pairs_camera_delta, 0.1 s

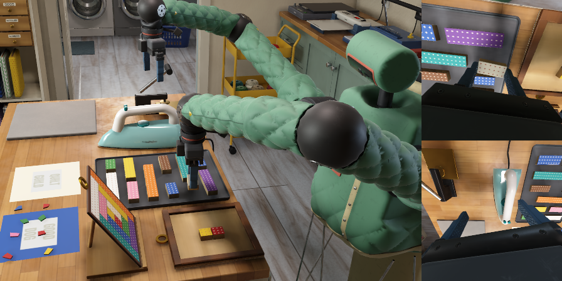R -191 -227 1593, -3 89 46, 46 42 -79, 110. L -51 104 1347, -3 89 46, 11 46 -88, 58. Camera 1669, 3 -89 -46

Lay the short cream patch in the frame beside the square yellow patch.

R: position x=+0 y=+0 z=-1 | L: position x=+6 y=+4 z=-23 rotation rx=-0.3 ry=+8.9 rz=+4.5 grip=-10
